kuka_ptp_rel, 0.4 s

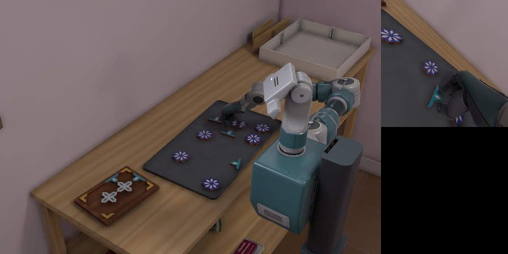R joints 84 90 -95 110 70 -43 25, 489 -395 882, 2 0 -100, 100 7 2, 18, tips 15 24 124, 15 70 126, 7 43 74, -10 40 66, -22 39 59. Torso joints 641. Base. Camera -396 1088 2091, 48 -66 -58, -81 -59 0

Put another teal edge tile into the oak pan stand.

PTP_REL {A1 -2.05, A2 -0.72, A3 -1.27, A4 -0.84, A5 -2.21, A6 2.97, A7 1.52}
